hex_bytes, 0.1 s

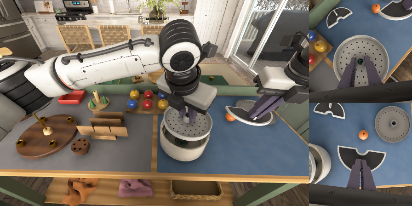R 321 288 291, 6 96 27, 98 -1 -20, 5. L 107 299 291, 27 91 31, 75 1 -66, 24. Base. Head 0 40. Camera 442, 0 64 77, 100 0 0

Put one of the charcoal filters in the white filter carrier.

800800800800800800FFF7EF7F6818800800800FFF800800800800800
